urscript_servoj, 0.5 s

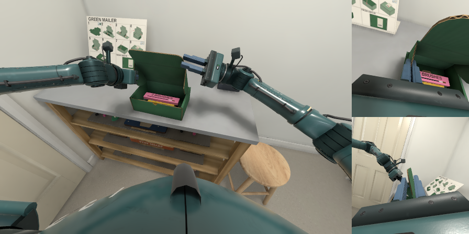R joints 62 34 -63 81 -11 44 53, 550 -5 240, 10 97 24, 83 -21 51, 19. L joints 100 56 -106 112 37 -45 72, 596 203 149, 83 -19 -52, -21 -98 2, 2. Torso joints 307. Base. Head 3 47. Camera 109 4 435, 68 4 -73, 5 -100 0
servoj([1.0823, 0.5874, -1.0953, 1.4134, -0.1871, 0.7663, 0.9200]) # right
rq_move(211) # right
servoj([1.7390, 0.9714, -1.8586, 1.9576, 0.6416, -0.7882, 1.2644]) # left
rq_move(250) # left
set_torso([0.307])
set_base([0.000, 0.000, 0.0000])
set_head([0.0525, 0.8213])

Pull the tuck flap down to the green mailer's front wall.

servoj([1.0910, 0.5709, -1.1012, 1.4102, -0.1918, 0.7477, 0.9249]) # right
rq_move(255) # right
servoj([1.7329, 0.9738, -1.8565, 1.9607, 0.6232, -0.7872, 1.2737]) # left
rq_move(218) # left
